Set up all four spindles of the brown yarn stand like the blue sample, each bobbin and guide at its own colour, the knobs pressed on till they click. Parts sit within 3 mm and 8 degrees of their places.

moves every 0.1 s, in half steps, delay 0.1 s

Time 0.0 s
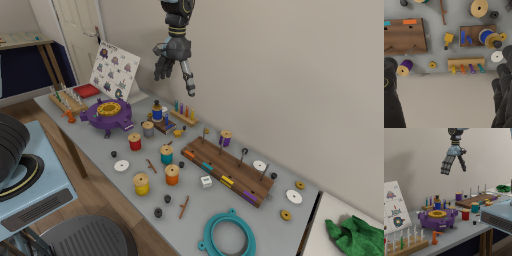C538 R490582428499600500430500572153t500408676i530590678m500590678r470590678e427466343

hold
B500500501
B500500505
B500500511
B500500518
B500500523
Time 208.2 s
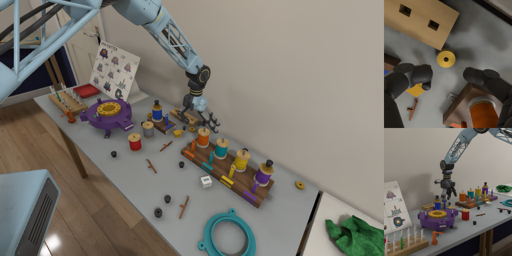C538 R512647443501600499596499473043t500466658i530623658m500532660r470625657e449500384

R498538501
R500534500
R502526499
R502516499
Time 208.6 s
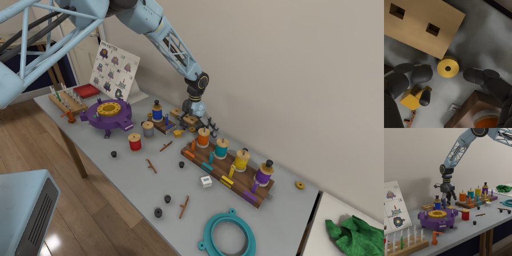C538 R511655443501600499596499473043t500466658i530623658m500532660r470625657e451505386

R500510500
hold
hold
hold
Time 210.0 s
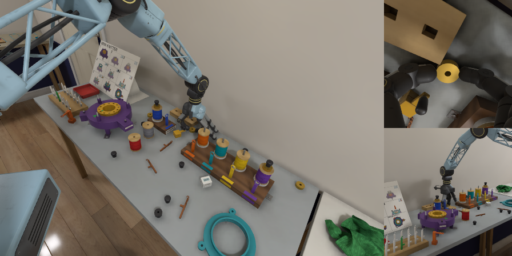C538 R512658443501600499596499473030t500472658i530623658m500525661r470625657e451507386

Rt500502498i500494505m500495497r500493506
Ri500491507r500492507
Rt500504499i500492506m500494499r500490508
Ri500493505r500492506
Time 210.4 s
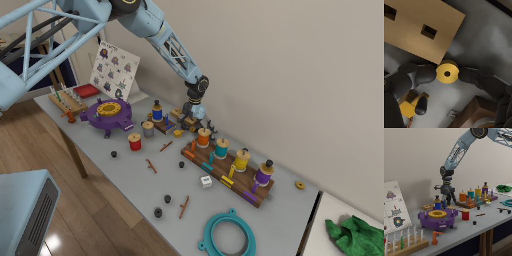C538 R512658443501600499596498473029t500472657i530615665m500524659r470616664e451507386

R497502499i500494504r500493505
R497494499t500504499m500494498r500494504
R497480499
R497454499t500505498i500498501m500493497r500495503
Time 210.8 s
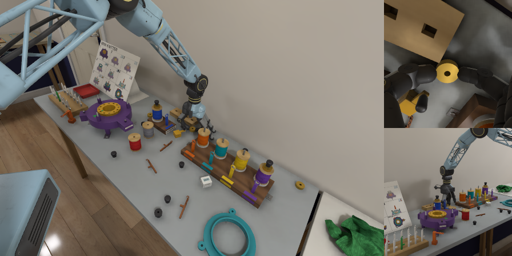C538 R512656443502600499596498473029t500472658i530606671m500524660r470609669e450505386

R501428497r500495503
R504402495501498502500
R508392486501494502500r500495503
R522394467499490503500
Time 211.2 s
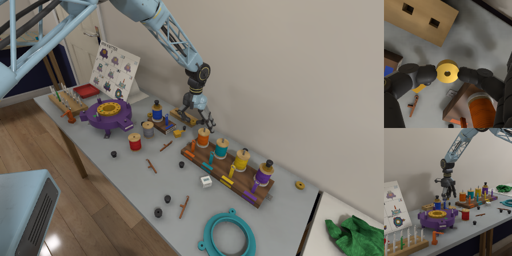C538 R512638442501600500597499475028t500472658i530602674m500524660r470605672e448493381

R537406446498484501500
R551430427498478501500
R558450416498472501500
R564470407499470503500
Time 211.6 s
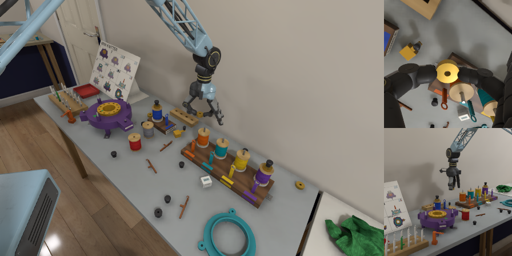C538 R520624431501600500599499486028t500472658i530602674m500524660r470602673e451482373

R567484403499468503500
R567492403498470501500
R563494408498470501500
R555494418498474501500
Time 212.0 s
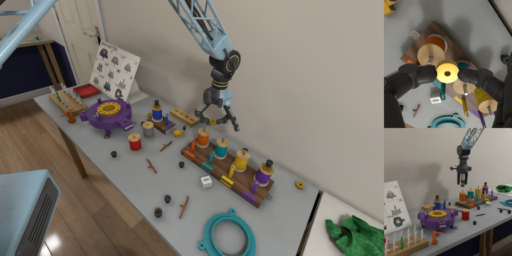C538 R533621412500600499600500508028t500472658i530602674m500524660r470602673e462474363

R548496430498478501500
R537506446497484499500
R526514462500488500500
R513518480500494500500
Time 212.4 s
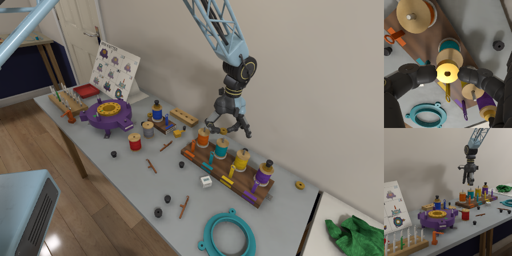C538 R542621399499600498597501523028t500472658i530602674m500524660r470602673e471471355

R506514491
hold
R500502500
hold
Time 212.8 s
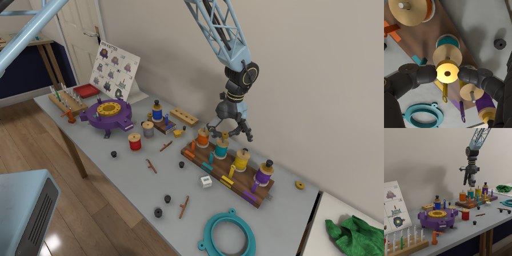C538 R544624397499600499597501525028t500472658i530602674m500524660r470602673e473473354

hold
R498500501
R497504499502498496500
R496506500504498495500
R496508500504500495500
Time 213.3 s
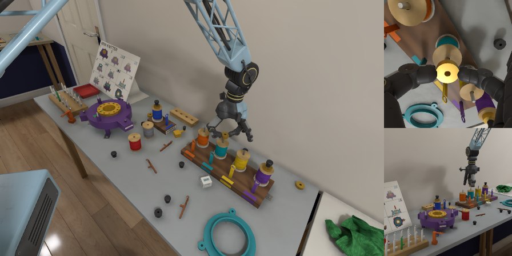C538 R544624397500600499597500525028t500472658i530602674m500524660r470602673e473473354

R500510500
R500512500
R500512500
R500510500
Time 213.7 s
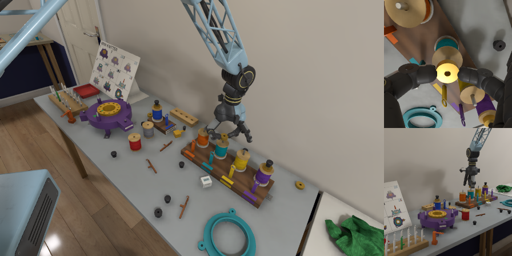C538 R543627397502600501597498525028t500472658i530602674m500524660r470602673e473473355

R500510500
R500510500
R498510501
R500510500
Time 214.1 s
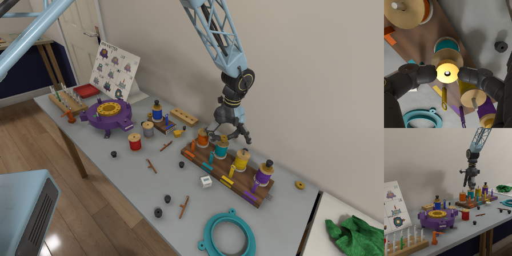C538 R543629397502600501597498525028t500472658i530602674m500524660r470602673e474474355

R500510500
R499510498
R497510499
R498510501t500504499r500499500
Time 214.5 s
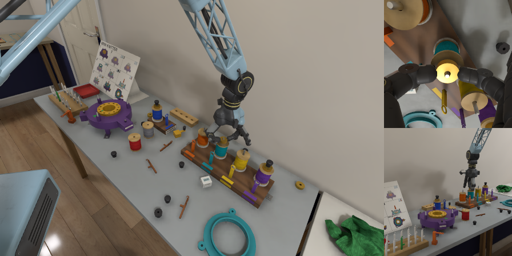C538 R543631397502600501597498525028t500472658i530602674m500524660r470602673e475475356

R500510500
R500506500r500498501
Rr500497501
hold
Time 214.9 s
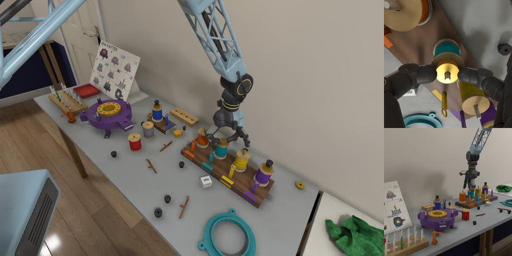C538 R543632397502600501597498525028t500472657i530602674m500524660r470601674e475476356

hold
Rt500502500i500503498m500496499
R500500500t500501500i500501500m500499500r500502499
Rt500499500m500501500
hold
Rt500498500m500501500r500501500
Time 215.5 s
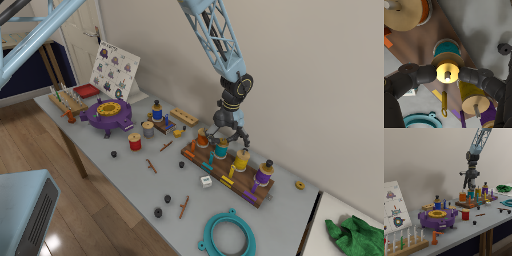C538 R543632397502600501597498525030t500472658i530602674m500525660r470599674e475476356

R498496501t500498500i500501499m500501500r500502499
R498486501t500494501i500505497m500506500r500506497
R493472504500498500500t500493500i500513491m500508499r500514491
R477454517500496500500t500495500i500517488m500506500r500516490
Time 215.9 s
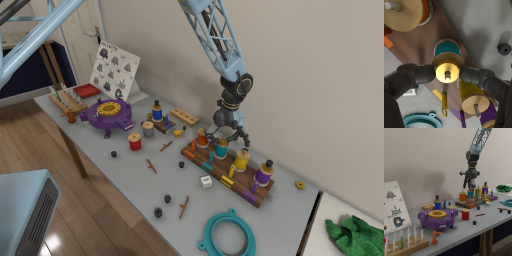C538 R543631397502600501597498525036t500469658i530605672m500528660r470603672e474475356

R456444532498492501500t500498500i500512491r500516489
R431452555497486499500i500507495r500512491
R412472570497482499500i500505495r500507494
R402484581497482499500i500506495r500504496
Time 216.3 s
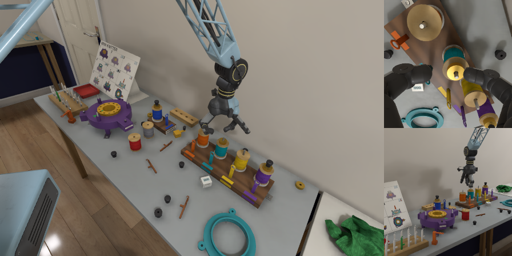C538 R535622403502600500595498530044t500465658i530618663m500532660r470620661e467470356

R401488579497482499500
R401488579497480499500r500504497
R398488578498480501500
R399488580498480501500r500504496
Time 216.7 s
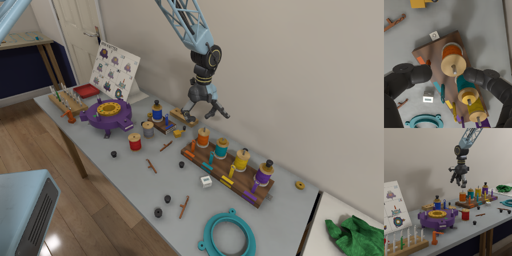C538 R515619419503600499590498543044t500465658i530624657m500532660r470621660e454468362

R401488579497482499500r500501499
R401490579497482499500
R401490579497480499500
R401488579497480499500
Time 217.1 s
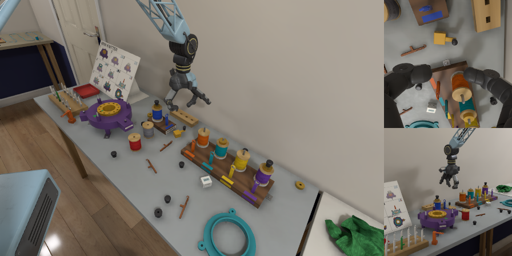C538 R492616438503600497583499556044t500465658i530624657m500532660r470625657e439470369

R401488579497482499500
R400490577500482500500
R400498577500480500500
R403510578499480498500
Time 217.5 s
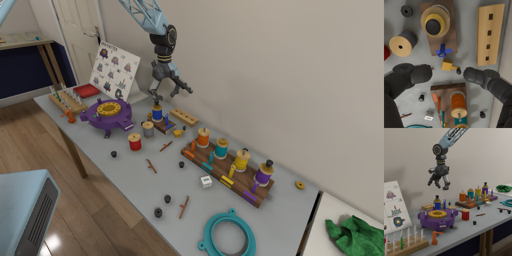C538 R475615452504600496576499565044t500465658i530624657m500532660r470624657e431473373

R406530576497482499500
R422562564499486498500
R442586546500490500500
R467598526500494500500
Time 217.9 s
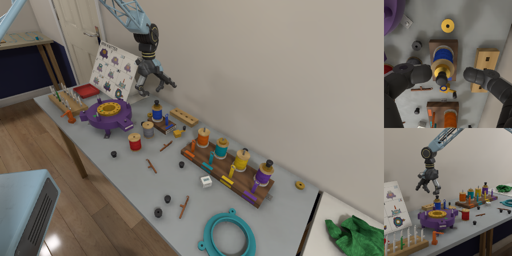C538 R456620467506600495567500574044t500465658i530624657m500533660r470624657e422483381

R486594511
R499580503
R502562499503500501500
R502542499
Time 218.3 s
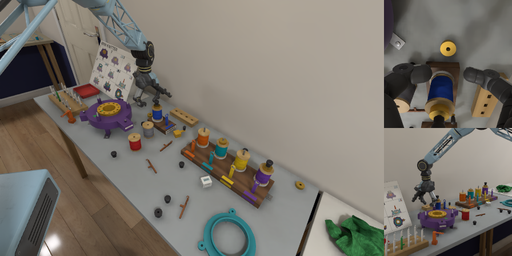C538 R452641470506600495565500576044t500465658i530624657m500533660r470624657e421498388

R500526500
hold
hold
hold
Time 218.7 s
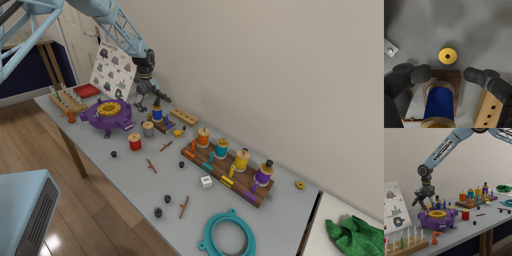C538 R452646470506600495565500576044t500465658i530624657m500533660r470624657e422500389

hold
R500506500
R500512500
R500524500
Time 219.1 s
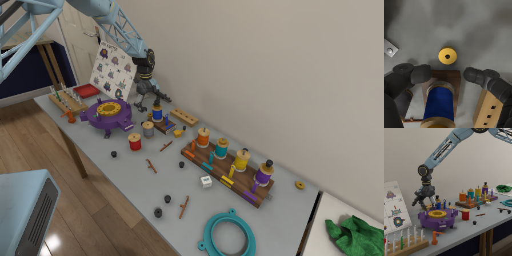C538 R452646470506600495565500576044t500465658i530624657m500533660r470624657e422500390

R501532502
R500538500
R500538500
R500532500
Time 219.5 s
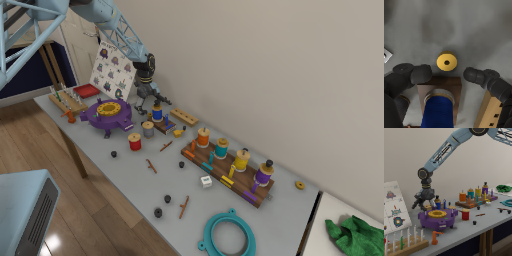C538 R452652470506600495565500576044t500465658i530624657m500533660r470624657e422504391

R500524500
R500518500
R500510500
hold
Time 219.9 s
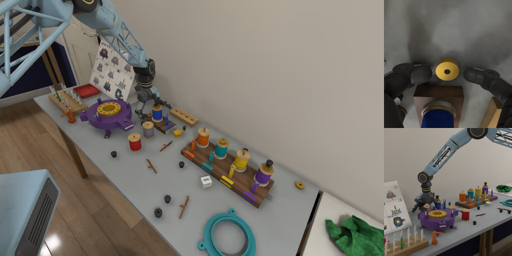C538 R452657470506600495565500576044t500465658i530624657m500533660r470624657e422508392

R500500500
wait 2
R500502500t500505500m500496500
Rt500507500m500495500
R500502500502502499500t500506500m500495500
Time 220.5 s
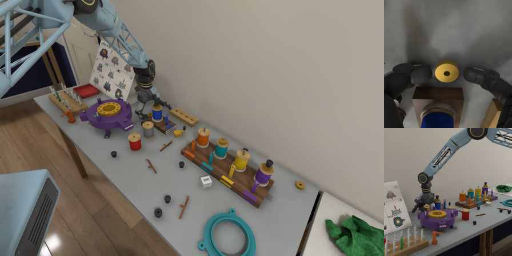C538 R452658470506600496565500576041t500467658i530624657m500531660r470624657e422509393

Rt500504500m500495500
R499500498500500500500t500498500m500495500
Rm500499500
Rt500499499m500498499r500499501
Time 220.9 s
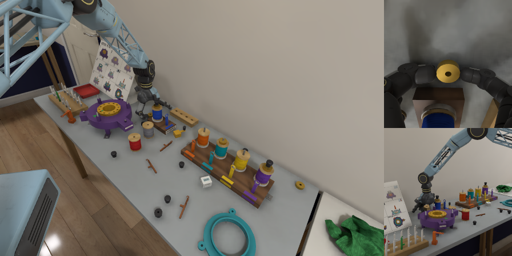C538 R452658470506600496565499576032t500471658i530624657m500527660r470624657e422508393

Rt500503499i500496503m500496498r500494505
Rt500505499i500492507m500493498r500493506
Rm500494498r500492506
Rt500504499i500492506m500494498r500492506
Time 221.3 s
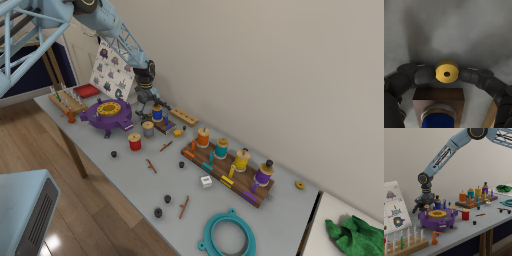C538 R452658470506600496565499576030t500471657i530621661m500524659r470619662e422509393

Rt500504499i500491507r500492506
R500498500i500491507r500492505
R499490498m500494498r500492505
R499474498i500492506r500492505
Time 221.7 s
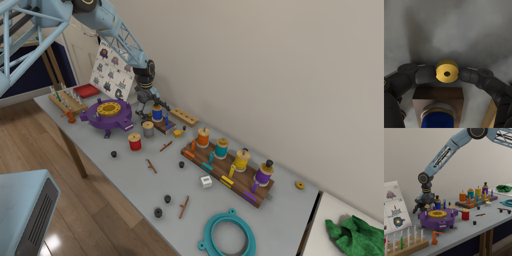C538 R452658470506600497565498576030t500471658i530616664m500524660r470611668e422508392

R500446500i500493505r500492505
R500418500t500505498r500492505
R500392500r500492504
R501378497
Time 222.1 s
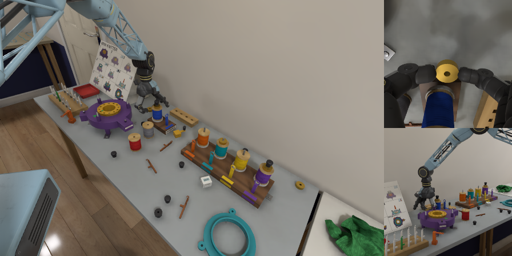C538 R452642470506600496565499576030t500472658i530608670m500524660r470600674e421497388

R507374493500498500500
R520384483498494501500r500497501
R549414465498488501500
R577448442498480501500
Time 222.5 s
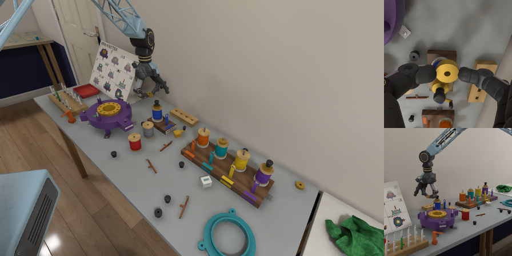C538 R454621468506600497563499578030t500472658i530608670m500524660r470596676e421485382

R595480426500474500500
R599494421500474500500
R599504421498474501500
R598506424497474499500
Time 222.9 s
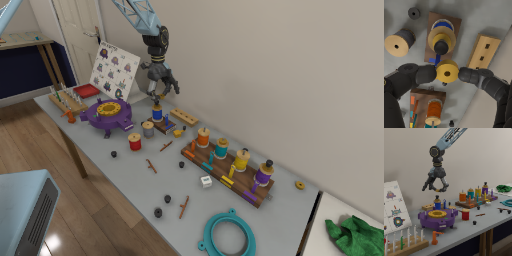C538 R475617452506600498546499589030t500472658i530608670m500524660r470595676e435473372

R600506423497472499500
R600504423500472500500
R600504423500474500500
R600504423500474500500
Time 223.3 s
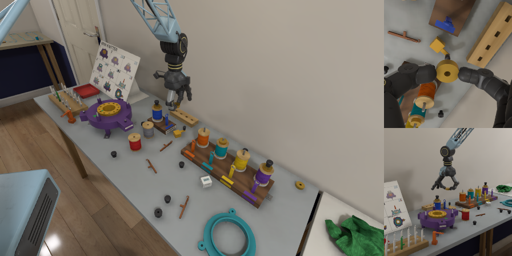C538 R496618436506600499528499596030t500472658i530608670m500524660r470595676e449468364

R596506423497474499500
R595504426499474498500
R587502431500476500500
R576504440500480500500
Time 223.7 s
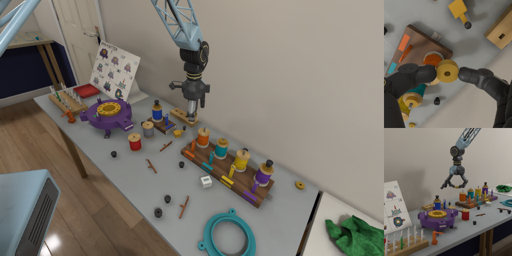C538 R515620421506600500510500600030t500472658i530608670m500524660r470595676e463467355

R560510453500486500500
R541518467500490500500
R522518482500494500500
R509516492
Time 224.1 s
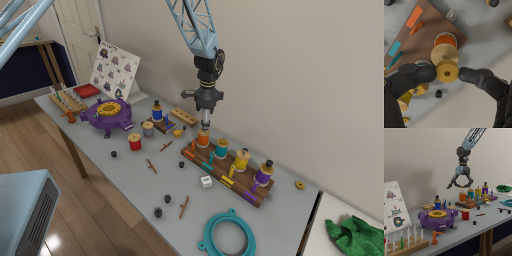C538 R524623414506600501501499600030t500472658i530608670m500524660r470595676e470468351

hold
R500504500
hold
hold
hold
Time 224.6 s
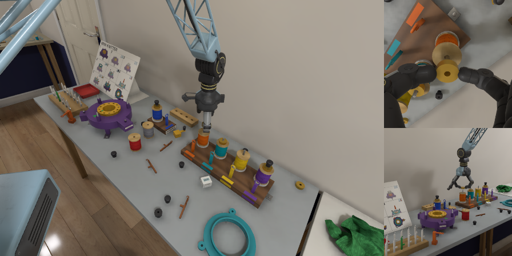C538 R524624414506600501501499600030t500472658i530608670m500524660r470595676e471469352

R498502501
R497506499499498498500
R497510499
R499510498
R500510500
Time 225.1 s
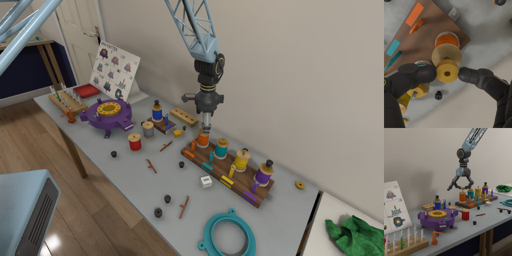C538 R524625414507600500501500600030t500472658i530608670m500524660r470595676e471469353

R500510500
R498510501
R500510500
R500508500
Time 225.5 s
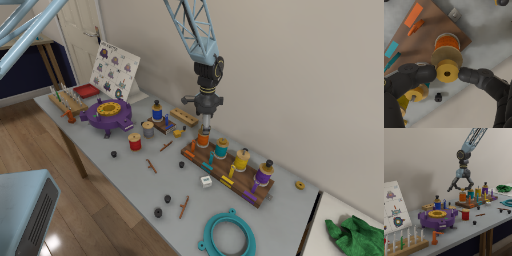C538 R524628414507600500501500600030t500472658i530608670m500524660r470595676e471470354

R500510500
R500510500
R500510500
R500510500
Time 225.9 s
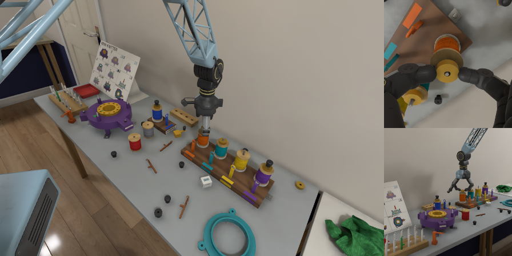C538 R524630414507600500501500600030t500472658i530608670m500524660r470595676e472472355

R499510498
R500510500
R500508500
hold
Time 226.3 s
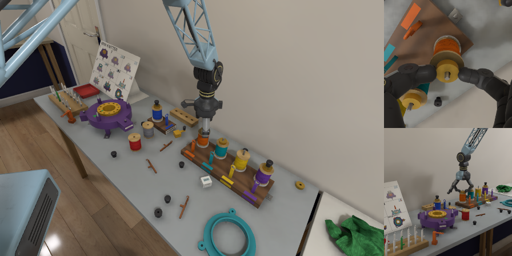C538 R524632414507600500501500600030t500472658i530608670m500524660r470595676e472473355

hold
Rt500503499m500495499
Rt500501500m500498500
Rt500499500m500501500
hold
R500498500t500499500
R500496500t500499500m500501500
R500486500t500497500m500503500
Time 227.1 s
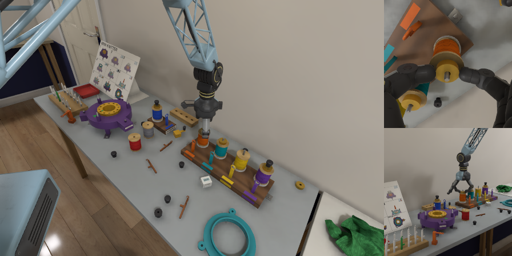C538 R524632414507600500501500600033t500470658i530608670m500526660r470595676e472473355

R503472498t500493500i500505496m500507499r500510495
R515448490500496500500t500495500i500508494m500506500r500519489
R533434481498492501500t500497500i500509494m500504500r500520488
R565438468500484500500i500511491r500519487
